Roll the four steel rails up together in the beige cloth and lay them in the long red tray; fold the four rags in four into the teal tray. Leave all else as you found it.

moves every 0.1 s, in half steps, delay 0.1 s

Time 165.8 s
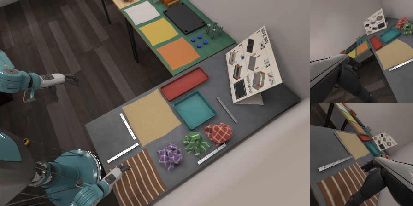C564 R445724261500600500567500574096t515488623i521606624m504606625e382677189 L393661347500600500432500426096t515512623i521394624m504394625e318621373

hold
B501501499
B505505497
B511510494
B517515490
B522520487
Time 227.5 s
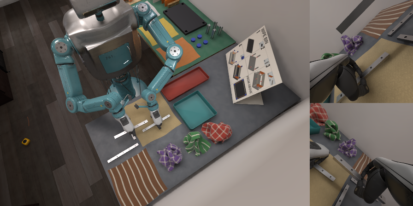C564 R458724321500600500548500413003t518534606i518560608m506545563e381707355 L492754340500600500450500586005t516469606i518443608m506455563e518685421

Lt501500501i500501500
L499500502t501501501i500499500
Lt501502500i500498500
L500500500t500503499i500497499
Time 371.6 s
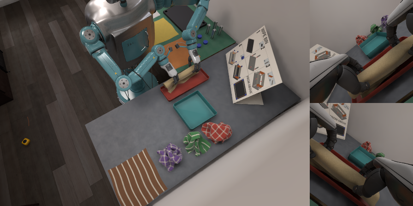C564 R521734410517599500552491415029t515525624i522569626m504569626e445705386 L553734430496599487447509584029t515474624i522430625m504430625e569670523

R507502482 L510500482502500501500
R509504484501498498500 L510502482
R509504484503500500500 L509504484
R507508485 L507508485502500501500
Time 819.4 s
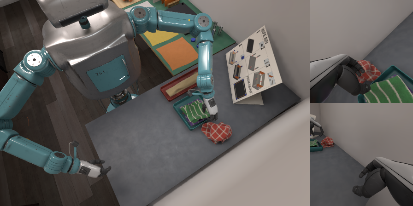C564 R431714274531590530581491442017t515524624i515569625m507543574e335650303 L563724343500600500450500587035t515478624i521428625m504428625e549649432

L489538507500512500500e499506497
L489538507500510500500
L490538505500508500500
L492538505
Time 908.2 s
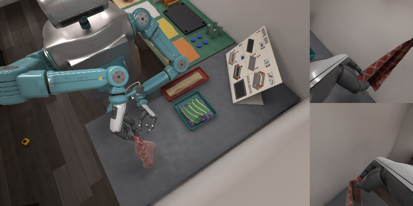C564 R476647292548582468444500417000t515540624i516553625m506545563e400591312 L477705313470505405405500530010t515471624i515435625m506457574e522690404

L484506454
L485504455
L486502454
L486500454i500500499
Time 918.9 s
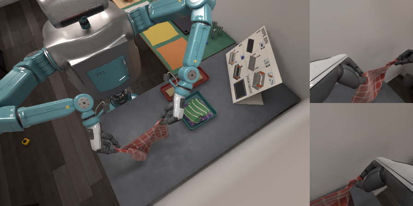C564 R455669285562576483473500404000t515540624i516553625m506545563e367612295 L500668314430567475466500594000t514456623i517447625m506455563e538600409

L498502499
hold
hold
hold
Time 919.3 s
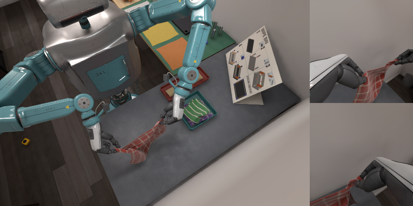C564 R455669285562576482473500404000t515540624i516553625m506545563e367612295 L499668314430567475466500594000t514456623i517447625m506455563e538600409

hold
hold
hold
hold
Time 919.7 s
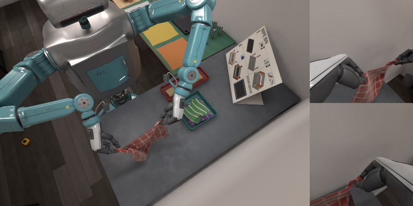C564 R455669285562576482473500404000t515540624i516553625m506545563e367612295 L500668314430567475466500594000t514456623i517447625m506455563e538600409

hold
hold
hold
hold
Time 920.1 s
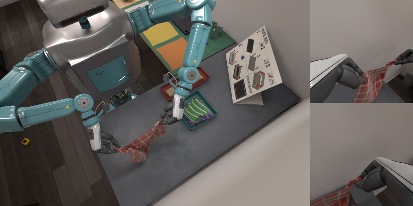C564 R455669285562576482473500404000t515540624i516553625m506545563e367612295 L500668314430567475466500594000t514456623i517447625m506455563e538600409

hold
hold
hold
hold
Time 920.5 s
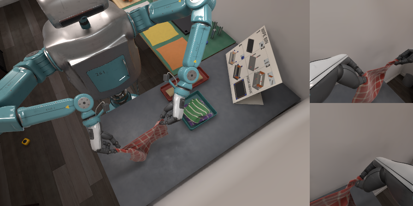C564 R455669285562576482473500404000t515540624i516553625m506545563e367612295 L500668314430567475466500594000t514456623i517447625m506455563e538600409

hold
hold
hold
hold
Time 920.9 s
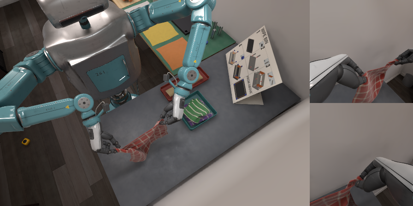C564 R455669285562576482473500404000t515540624i516553625m506545563e367612295 L500668314430567475466500594000t514456623i517447625m506455563e538600409

hold
hold
hold
hold
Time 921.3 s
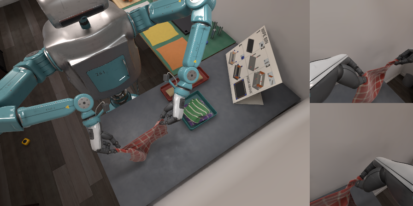C564 R455669285562576482473500404000t515540624i516553625m506545563e367612295 L500668314430567475466500594000t514456623i517447625m506455563e538600409

hold
hold
hold
hold
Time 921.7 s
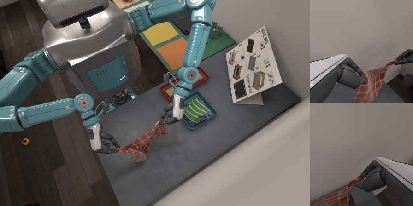C564 R455669285562576482473500404000t515540624i516553625m506545563e367612295 L500668314430567475466500594000t514456623i517447625m506455563e538600409

hold
hold
hold
hold
hold
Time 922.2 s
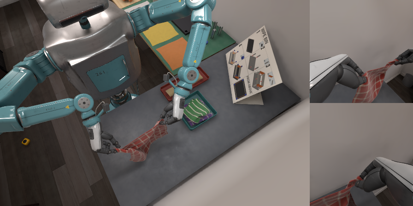C564 R455669285562576482473500404000t515540624i516553625m506545563e367612295 L500668314430567475466500594000t514456623i517447625m506455563e538600409

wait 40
Le506506506
hold
hold
Le506508506
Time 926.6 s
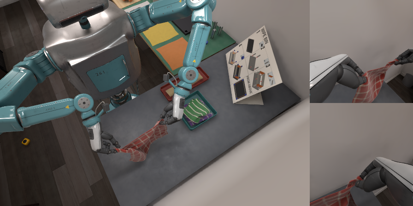C564 R455669285562576482473500404000t515540624i516553625m506545563e367612295 L500668314430567475466500594000t514456623i517447625m506455563e539601410

hold
hold
L500498500
hold
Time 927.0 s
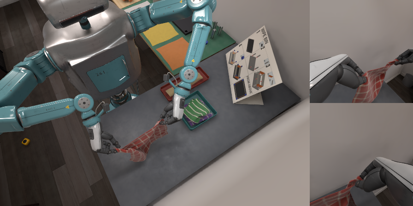C564 R455669285562576482473500404000t515540624i516553625m506545563e367612295 L500668314430567475466500594000t514456623i517447625m506455563e540602410

hold
hold
R501516503499494497500e488522493 L491484499499494494500
R500530504500490493500e481548488 L480470497495488490500
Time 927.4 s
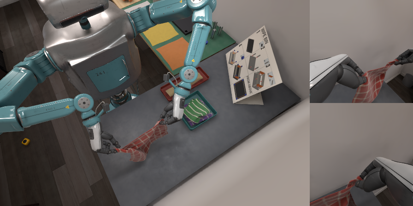C564 R455670285563576483474500403000t515540624i516553625m506545563e366614295 L499667314431568473464501593000t514456623i517447625m506455563e539601411

R499536506498488492500e478558486 L474462496494486487500
R500538507498488492500e476562490 L475464494496486488500
R505536508498488492500e478558493 L475464491500492488500e474462493
R506536509498488492500e482556496 L474466489504498486500e461450483
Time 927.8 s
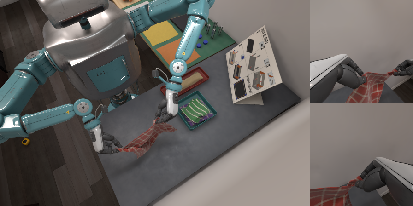C564 R456677287568572488483500401000t515540624i516553625m506545563e362627292 L494659312441573466456507590000t514456623i517447625m506455563e536595411

R507536511498488492500e485554498 L472468487507502485500
R510534511500488493500e484554499 L472470487510504485500
R509528508499490494500e487544501 L477474488508504486500e427436478
R507524507499492494500e492534502 L480478490507502488500e447460486
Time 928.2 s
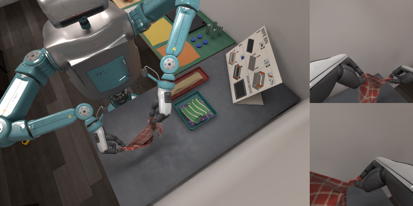C564 R458684289572569493491500400000t515540624i516553625m506545563e360635292 L489654310448580470459506591000t514456623i517447625m506455563e525584407

R507522507500492496500e492530502 L484482492508502491500e463476491
R506516506e493522503 L487486494506502494500e475484494
R501506503499498497500 Le489492498
hold
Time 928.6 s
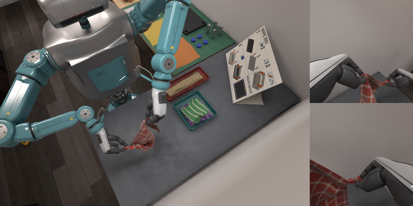C564 R459687290575567496495500400000t515540624i516553625m506545563e358642293 L486651309452584475460505592000t514456623i517447625m506455563e516578405

L502500501
hold
hold
hold
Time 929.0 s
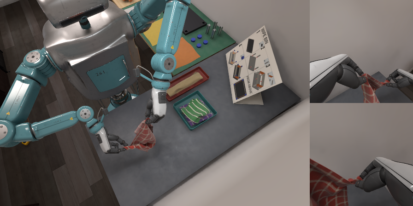C564 R459687290575566496495500400000t515540624i516553625m506545563e358642293 L486651309452584475460505592000t514456623i517447625m506455563e516578405

hold
hold
R501500498500498500500t503522490i504478489m500500501
Rt502513495i502488495m500500503
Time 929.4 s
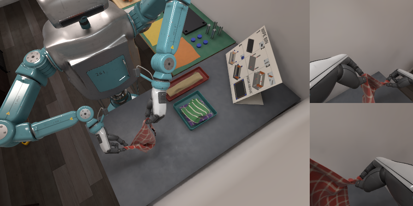C564 R459687290575566497496500400000t515540624i517553625m506545563e358642293 L486651309452584475460505592000t514456623i517447625m506455563e516578405

R500502500500498500500t501497499i500504499m500497507
R498502499500496500500t500497500i499504500m500499509
R497502498500492500500t501490501i499510500m500499507
R493500496500488500500t500493501i499507501m500500505
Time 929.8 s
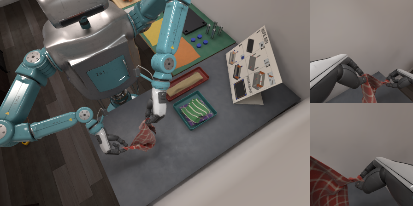C564 R459688290575566499499500400000t515536624i516558625m506543572e356642293 L486651309452584475460505592000t514456623i517447625m506455563e516578405

R488502493501482498500t500491500i499509500m500500502
R483502489500476496500t500497500i500502500m500500501
R478502486500470496500t500494500i500506500
R476504485500468496500t500497500i500503500
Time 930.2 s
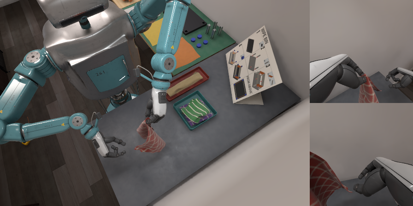C564 R455688288575565512516500401010t515529624i516564625m506543574e346641296 L486651309452584475460505592000t514456623i517447625m506455563e516578405

R476504485501468494500t500495500i499505500
R477504483501468494500t500498500
R478508486504468493500t500497500i500503500
R481512488505468492500
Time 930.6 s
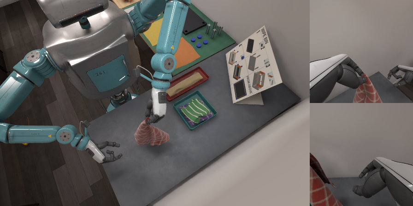C564 R451689286573562528536500407016t515525624i515569625m506543574e338640299 L486651309452584475460505592000t514456623i517447625m506455563e516578405

R486516489506468490500i500501500
R487518490507468488500
R488520493507470488500
R488522493507470488500i500501500
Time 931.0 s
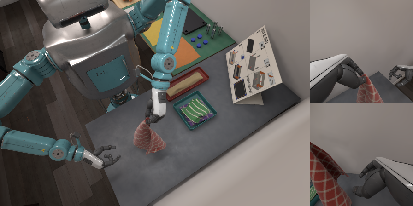C564 R447692285569554548557500418018t515524624i515570625m506543574e338636300 L486651309452584475460505592000t514456623i517447625m506455563e516578405

R490522494510474487500t500504500i500497500m500500499
R492524495513480487500t500501500i500499500m500501500e522528490
R493526500515488483500t500503500i500497500m500500499
R494526501518496478500t500499500i500501500m500500501
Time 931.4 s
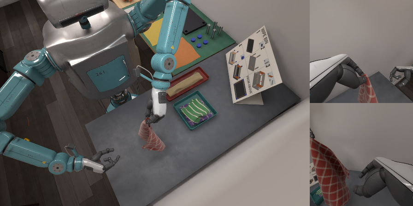C564 R445698284565541564571500429016t515526624i515569625m506544574e344640297 L486651309452584475460505592000t514456623i517447625m506455563e516578405

R496526502522502476500i499500500
R496528502524506477500t500499500
R496528502524506477500i500499500
R496524502521506478500
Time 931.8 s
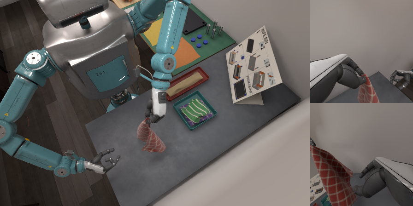C564 R444702285571518568569500427016t515525624i515569625m506543574e346652298 L486651309452584475460505592000t514456623i517447625m506455563e516578405

R499516502513504487500
hold
hold
R499500502
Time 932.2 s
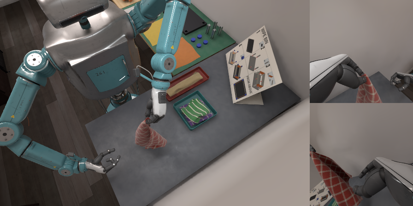C564 R444704285573510567568500426016t515525624i515568625m506543574e347656298 L486651309452584475460505592000t514456623i517447625m506455563e516578405

hold
hold
hold
hold
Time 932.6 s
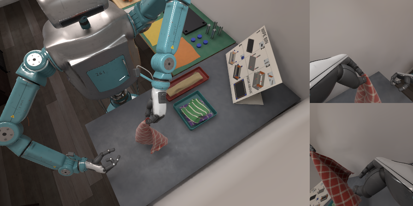C564 R444704285573510567568500426016t515525624i515568625m506543574e346656298 L486651309452584475460505592000t514456623i517447625m506455563e516578405

hold
hold
hold
hold
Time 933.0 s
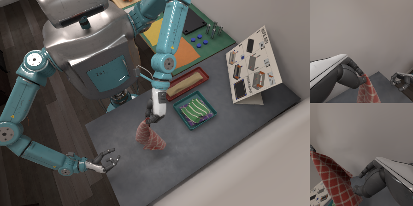C564 R444704285573510567568500426016t515525624i515568625m506543574e346656298 L486651309452584475460505592000t514456623i517447625m506455563e516578405

hold
hold
hold
hold
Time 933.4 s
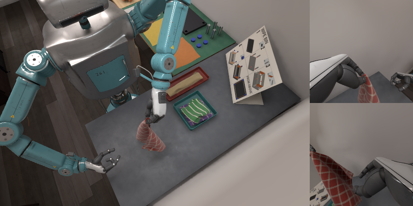C564 R444704285573510567568500426016t515525624i515568625m506543574e346656298 L486651309452584475460505592000t514456623i517447625m506455563e516578405

hold
hold
hold
hold
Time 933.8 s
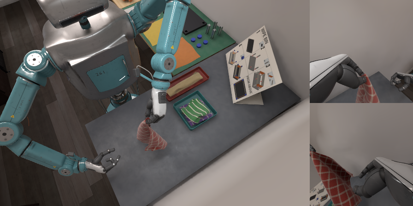C564 R444704285573510567568500426016t515525624i515568625m506543574e346656298 L486651309452584475460505592000t514456623i517447625m506455563e516578405

hold
hold
hold
hold
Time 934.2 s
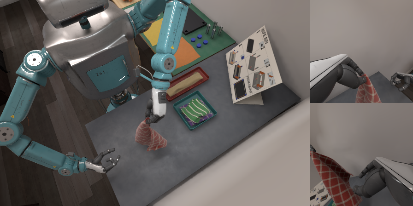C564 R444704285573510567568500426016t515525624i515568625m506543574e346656298 L486651309452584475460505592000t514456623i517447625m506455563e516578405

hold
hold
hold
hold
